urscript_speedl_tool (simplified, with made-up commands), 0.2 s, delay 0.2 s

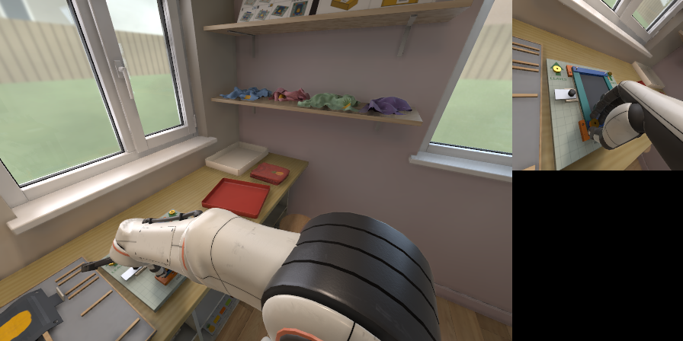R -302 587 406, 1 100 -1, -30 1 95, 15, tips 21 49 176, 34 87 178, 8 85 177, -14 60 80, -31 60 72. Base. Camera 1452, 0 49 87, 100 0 0

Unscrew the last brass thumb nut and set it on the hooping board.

speedl(in_tool([-0.003, 0.001, 0.000, 0.00, -0.01, -0.72]), a=5)
rq_move(254)
set_thumb([0.000, 0.000, 0.000])
set_index([0.000, 0.000, 0.000])
set_middle([0.000, 0.000, 0.000])
set_ring([0.000, 0.000, 0.000])
set_little([0.000, 0.000, 0.000])
set_base([0.000, 0.000, 0.00])
